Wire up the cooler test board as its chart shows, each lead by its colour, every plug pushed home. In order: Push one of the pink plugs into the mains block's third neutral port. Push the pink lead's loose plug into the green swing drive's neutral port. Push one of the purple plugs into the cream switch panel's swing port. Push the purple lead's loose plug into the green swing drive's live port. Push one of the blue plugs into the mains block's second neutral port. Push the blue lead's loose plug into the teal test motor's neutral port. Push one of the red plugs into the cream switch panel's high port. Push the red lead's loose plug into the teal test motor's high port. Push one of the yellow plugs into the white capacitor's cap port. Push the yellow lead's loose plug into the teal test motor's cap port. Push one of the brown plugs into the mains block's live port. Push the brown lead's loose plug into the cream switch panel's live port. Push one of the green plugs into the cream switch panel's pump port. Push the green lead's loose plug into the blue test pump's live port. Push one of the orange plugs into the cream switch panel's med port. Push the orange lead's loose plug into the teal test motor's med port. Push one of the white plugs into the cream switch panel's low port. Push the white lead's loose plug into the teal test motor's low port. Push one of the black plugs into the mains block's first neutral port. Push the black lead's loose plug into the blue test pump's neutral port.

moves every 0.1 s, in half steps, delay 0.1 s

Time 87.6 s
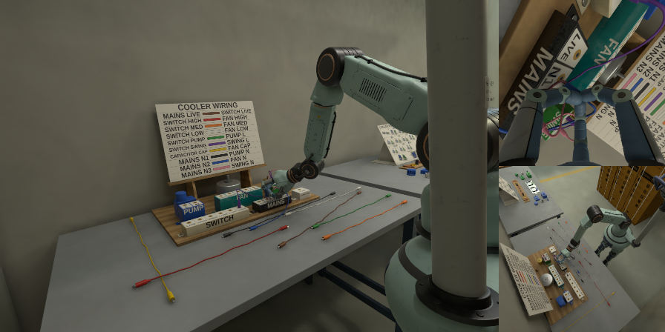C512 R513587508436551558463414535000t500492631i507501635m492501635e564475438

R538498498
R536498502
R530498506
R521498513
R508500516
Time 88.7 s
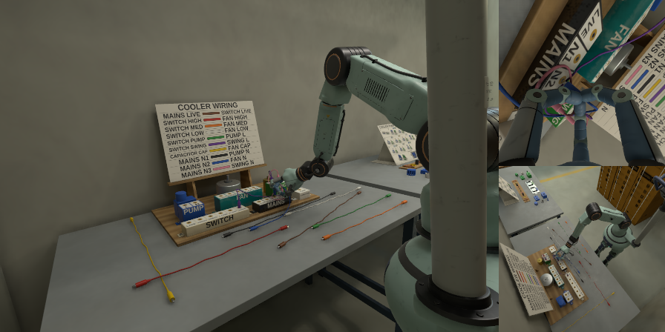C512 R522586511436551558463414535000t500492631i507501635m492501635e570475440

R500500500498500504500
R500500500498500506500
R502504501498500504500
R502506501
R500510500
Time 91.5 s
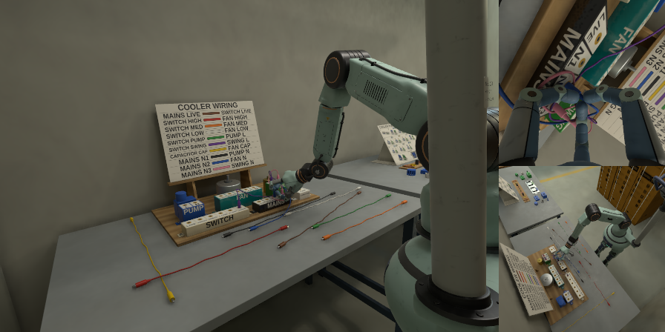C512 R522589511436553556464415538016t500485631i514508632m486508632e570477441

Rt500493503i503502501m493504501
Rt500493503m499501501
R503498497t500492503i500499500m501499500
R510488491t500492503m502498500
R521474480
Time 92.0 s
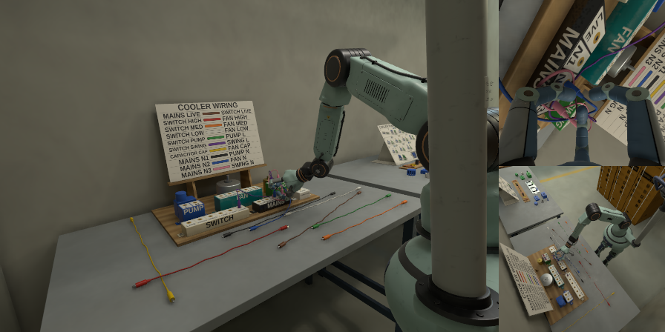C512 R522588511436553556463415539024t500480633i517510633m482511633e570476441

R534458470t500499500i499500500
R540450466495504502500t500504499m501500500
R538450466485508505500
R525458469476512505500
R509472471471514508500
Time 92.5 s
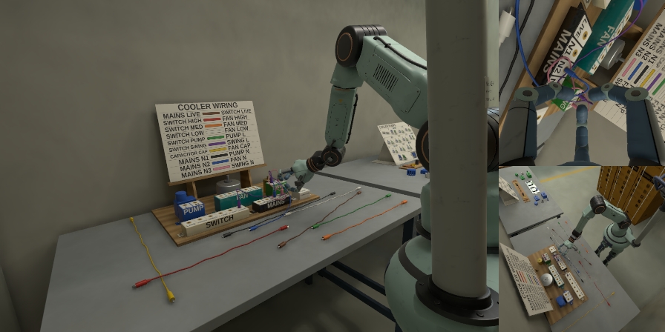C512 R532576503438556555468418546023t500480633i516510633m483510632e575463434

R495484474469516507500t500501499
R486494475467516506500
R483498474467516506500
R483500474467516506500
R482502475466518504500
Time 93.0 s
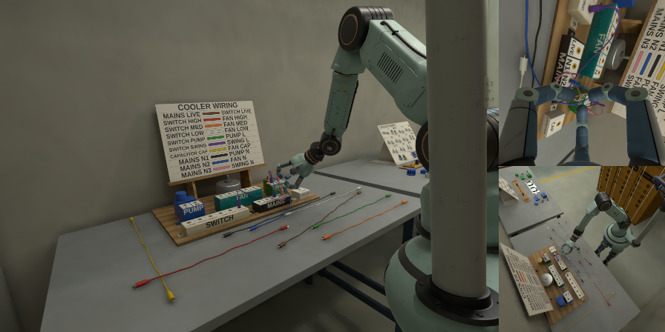C512 R529574494442568545484436575022t500481632i516510633m484510632e574454426

R481504477467518502500
R479504477466516504500
R479504477466516504500
R479506477467518502500
R480506479470516501500
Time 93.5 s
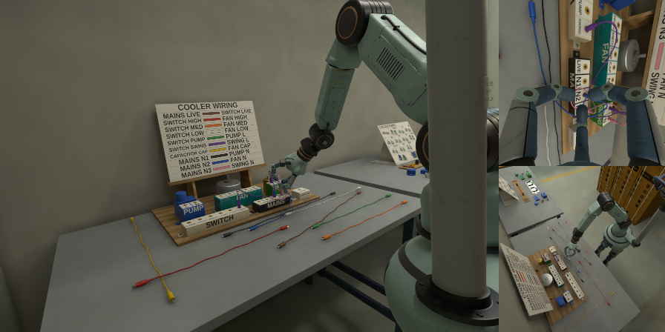C512 R524575488446577534498459591022t500481632i516510633m484510632e572453423

R482506480470516499500
R484506481470516499500
R482506480470518499500
R482506480470518499500
R482508480471518497500
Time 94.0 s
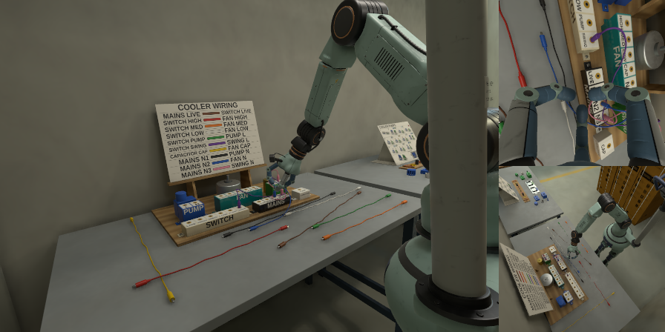C512 R519576482451585519515487598022t500481632i516510633m484510632e568453422

R482510480469520496500
R482510480469522496500
R480510479467522495500
R480512481470520494500
R482514482470522494500
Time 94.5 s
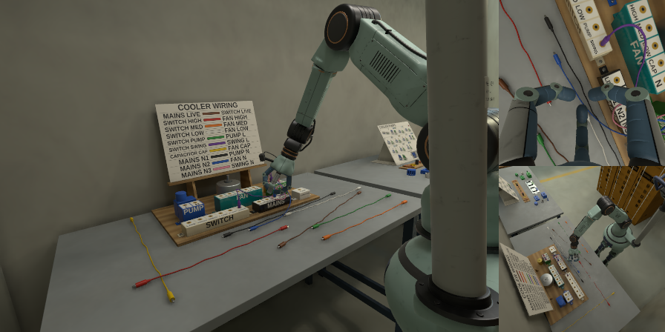C512 R514579477456590504532512594022t500481632i516510633m484510632e565455423

R482516482470522494500
R481518484470522494500
R483518484470524494500
R483520484473524493500
R483522484473524493500
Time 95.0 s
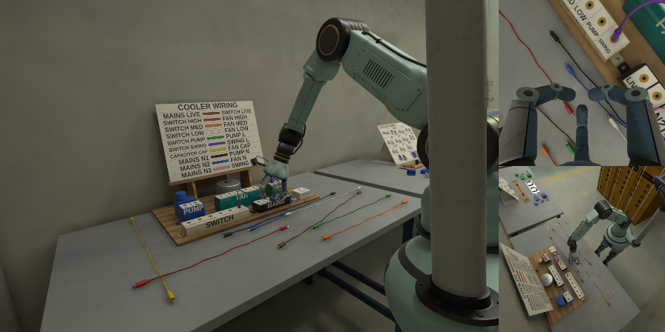C512 R509584472460591488553534578022t500481632i516510633m484510632e561461427

R484524487473524493500
R485526490475522492500
R487526490479520494500
R487528490483518495500
R486530492489512495500
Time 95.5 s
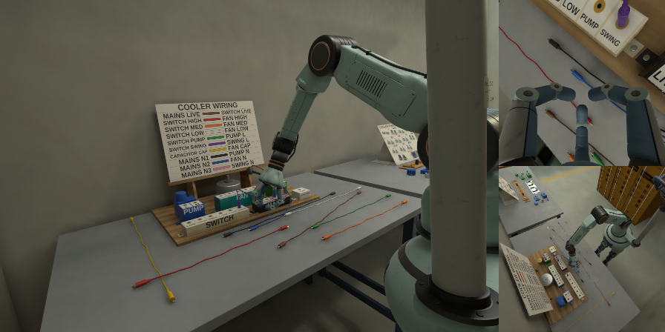C512 R504591468462589475569546556022t500481632i516510633m484510632e556470431

R490526494494506498500
R495512496
hold
hold
hold
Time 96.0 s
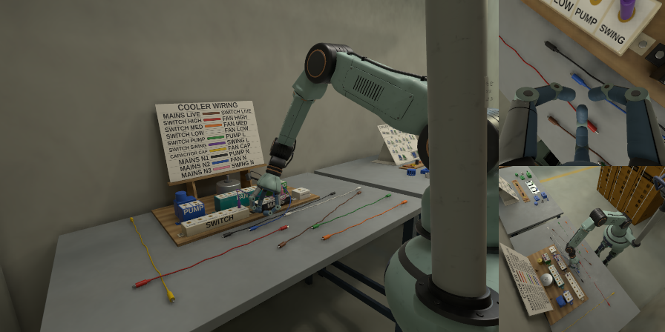C512 R503595466462588473572547551022t500481632i516510633m484510632e554474433

R491518494
R484536487500502500500
R479548483500504500500
R481552484
R487542490
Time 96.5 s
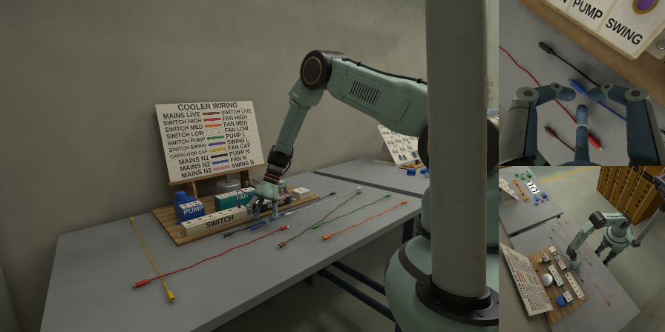C512 R499604463462588474573547550022t500481632i516510633m484510632e550480434

R495530496
R501516498
hold
R499510497i501502502
Rt500501501m499502502
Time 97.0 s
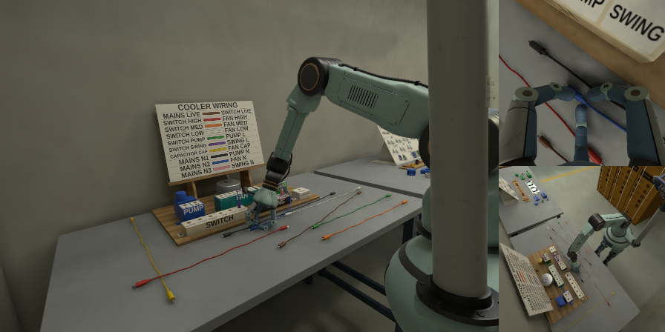C512 R498607463461589474573546550021t500480632i516508631m484508631e549482435

Rt500504501i497500502m503500502
hold
Rt500505500i496499501m504499501
Ri496499500m504498500
Ri495498500m504498500
Rm505498500
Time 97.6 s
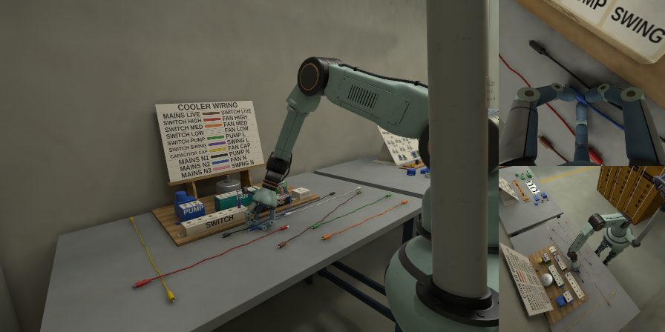C512 R498607463461588474573547550013t500482632i511506632m489506633e549482435

Rt500499501i496498501m500501500
Ri496498501
Ri495498500
Rt500502500i496499497m505498498
Rt500508497i490496492m511494493
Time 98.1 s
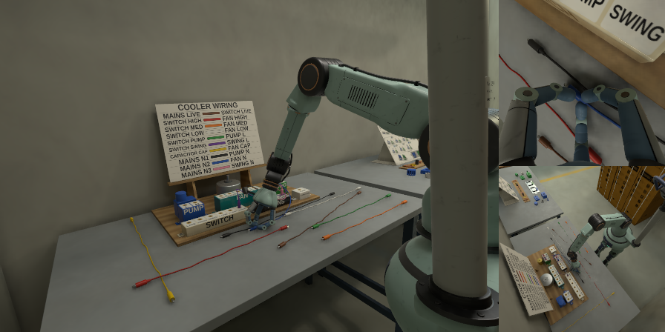C512 R498607463461588474573547550011t500481632i508503633m489505632e549482435

Rt500513494i484493486m517491487
R498506499t500513493i483492484m518491485
R500492500500500500500t500509496i482492484
R504472502502498501500t500506498m518493486
R507454505509492504500
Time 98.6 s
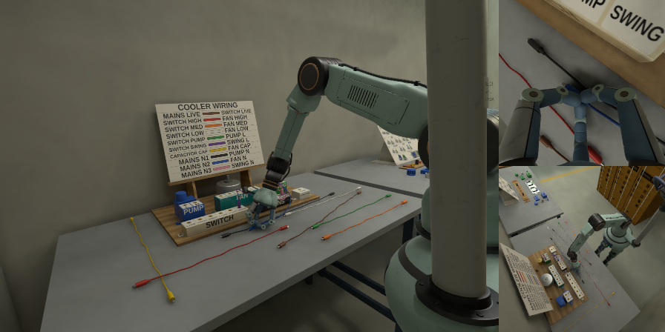C512 R498606463461588474573547550002t500490627i508501632m491502631e550481435

R509444506516486504500t500506498i481493485m518493486
R511446505522482505500m518492486
R510448506526478504500t500507497
R513448510526476504500i480493484m519492485
R514450514526476504500i480492483m519492484
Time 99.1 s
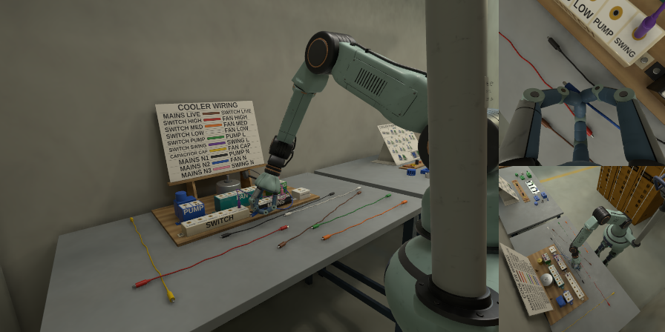C512 R501592465461591485562538569001t500491628i508501633m492502633e554468428

R517454518528478505500t500508496i479492483
R518458518528478505500m520492483
R521460522527478502500t500508495
R524464527529478503500m520491483
R524468531529478503500t500509495
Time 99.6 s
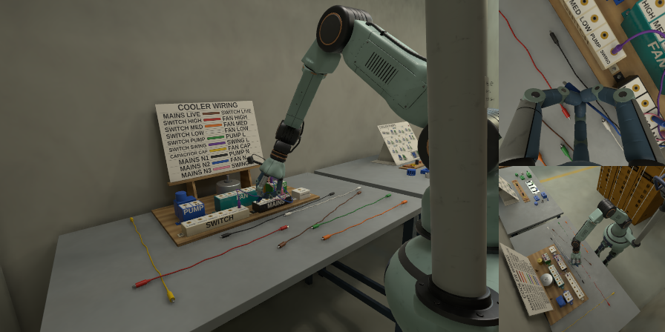C512 R506579471459591501543518588001t500491629i508501634m492502633e559457421

R526470532530478501500i478492482
R525474534530480501500
R527476535532480502500t500509494i478491481m521491482
R526478537532478502500
R528478537530480501500m521491481
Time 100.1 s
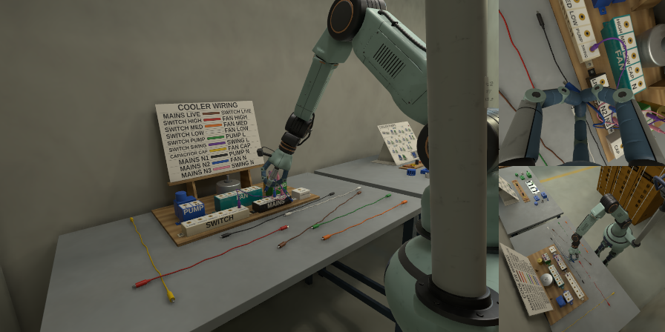C512 R514572481456588518524492597000t500491630i508501634m492502634e565451418

R528480537530480499500
R526480537532480500500
R523478539532480500500
R520480542531480498500
R512482544531480498500
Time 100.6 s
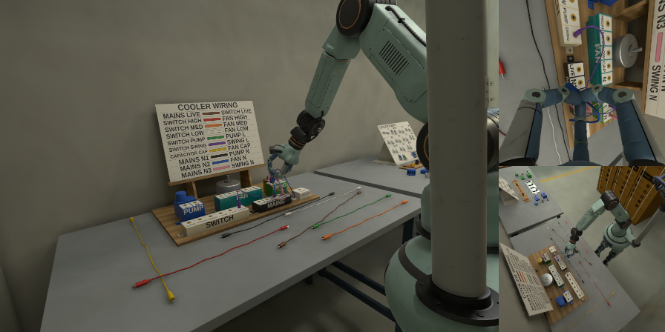C512 R521566492451581533505464593000t500491630i508501635m492502634e570449417

R507484546533482498500
R498486549534482496500
R489490549532480496500
R480494548534480496500
R473498545534482496500
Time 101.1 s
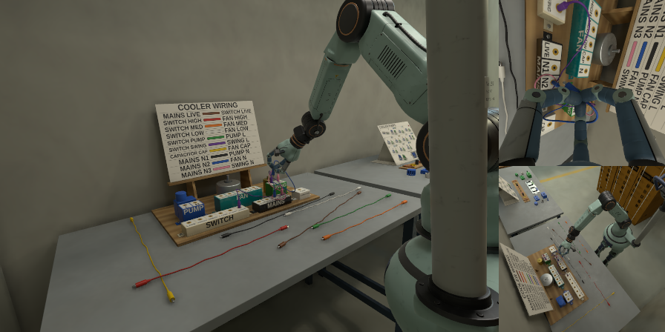C512 R520562505446571546487439578000t500491630i508501635m492502634e572451421

R466502540533482494500
R463504537533482494500
R462504536533482494500
R459506537533482494500
R458512539533482494500
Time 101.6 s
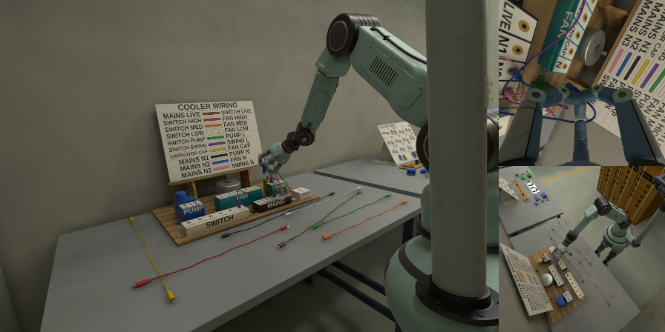C512 R510563516441558555471420553000t500491630i508501635m492502634e567459427

R456522540529484492500
R456538540519488495500
R460552535509494499500
R478552521
R493544506502500501500
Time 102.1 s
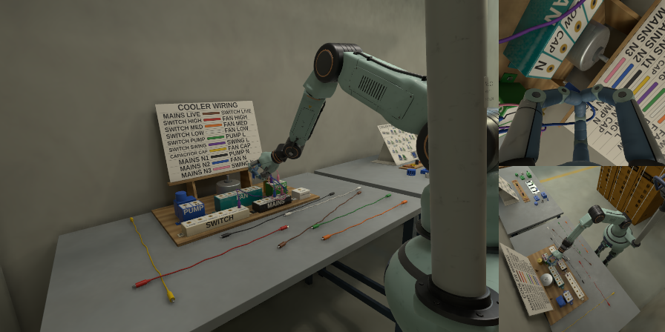C512 R499574527437551558462414535000t500491630i508501635m492502634e560476437

R500524500
hold
hold
R501504498497500501500
R501508498497500503500
R503510499497500503500
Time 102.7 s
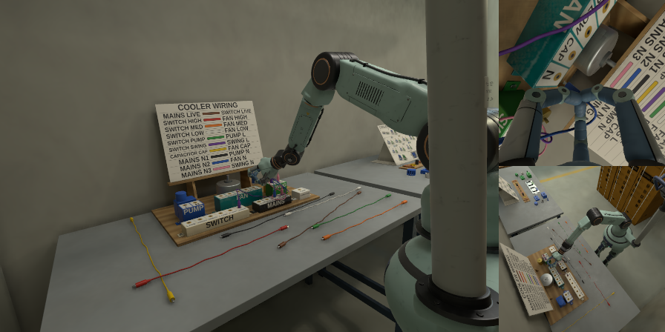C512 R499577527436551558463414535000t500491630i508501635m492502634e560479439

R503512499
R500512500497500501500
R500510500
R500512500
R500514500
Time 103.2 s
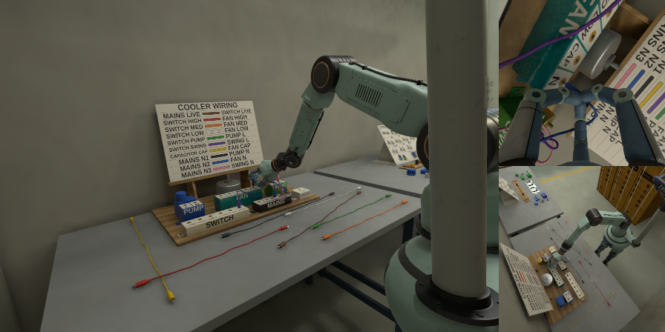C512 R499580527436551557465414537000t500491630i508501635m492502634e560480440

R500516500499500497500
R500518500497500497500
R500522500497500497500t500509494
R500524500497500497500i477490480
R500526500m521489481
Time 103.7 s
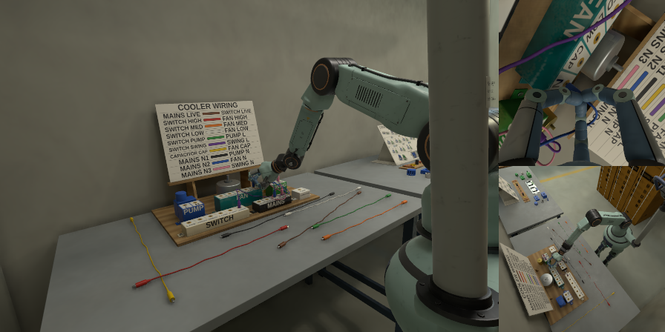C512 R499582527436552557464414537000t500493630i508502635m492503634e560482440

R500520500
hold
hold
R500514500t500508494
R500510500
R500504500m522488480
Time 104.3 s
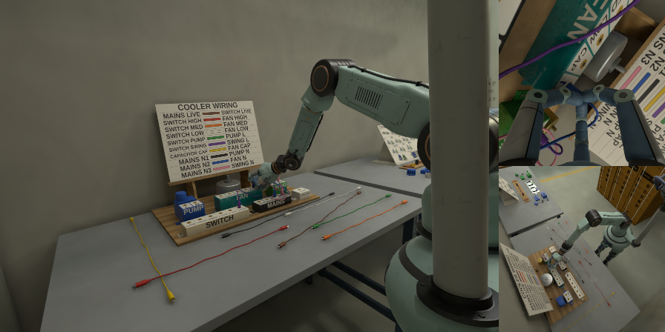C512 R499583527436552557463415537000t500493630i508503635m492504635e560482441

R500502500
Rt500509493
R501502498
hold
hold
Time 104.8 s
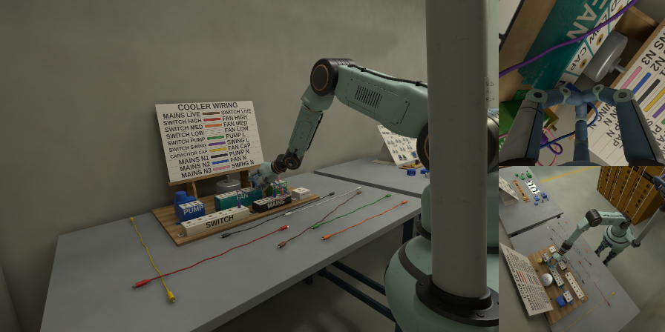C512 R499582527437553557463415538000t500493631i508502635m492503635e560482440

Rt500509493
R500502500t500504496i484493486m515493486
Rt500495500i497501494m502500494
Rt500489503i507507497m492506498
Rt500489503i509508498m491507498
R501500498t500489503i509507500m491507500
Rt500491503i504503501m495503501
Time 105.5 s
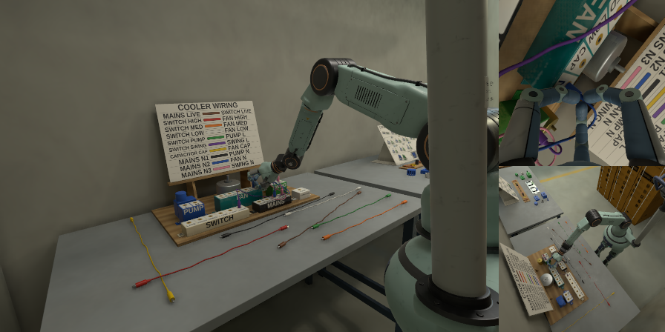C512 R499582527437553557463415538015t500486631i514508632m486508632e560481440

Rt500491503
R503506499
R507496492t500491503
R517482485
R529464475t500493503
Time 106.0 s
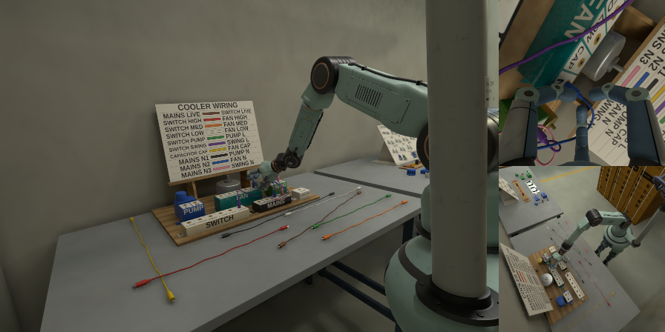C512 R500581525437553556462416538025t500479633i517510633m483510633e561478439

R540450465497500501500t500501500m501500500
R551444454490502504500t500505499
R560440449482504508500
R562438448474506511500t500503499
R559440446469508513500
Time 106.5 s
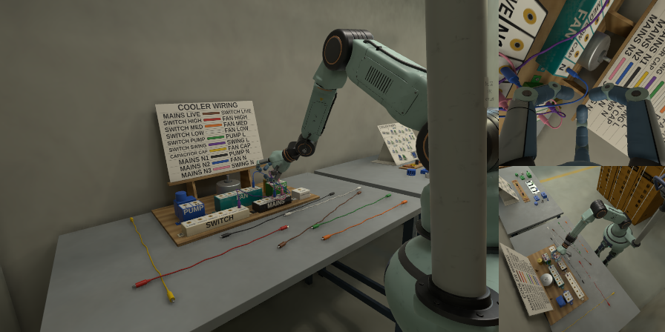C512 R513566514436556553468418547023t500480633i517510633m483510633e570460429

R555444445465510512500
R547448442464510509500
R528456431465510507500
R504470422465510507500
R474488420463510507500
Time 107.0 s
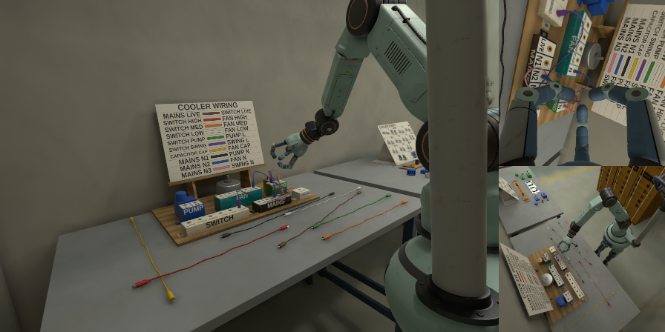C512 R525553499435563543481432570023t500480633i517510633m484510633e577447418

R450506426464510505500
R439516432464512503500
R436520435464512503500
R436520435465512501500
R436522435464514498500
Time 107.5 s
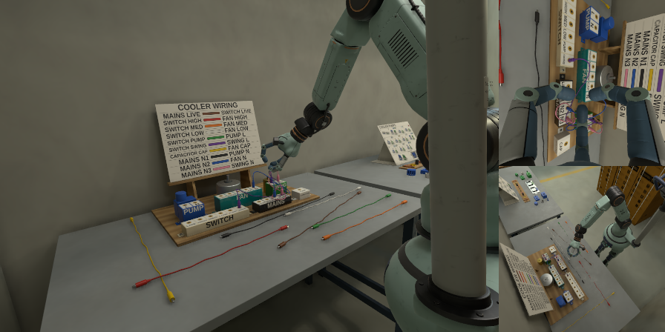C512 R512554479436571529493458590023t500480633i517510633m484510633e573442409

R436520435464514498500
R435520437466514499500
R435522437467514497500
R436522435467516495500
R434522434468518494500
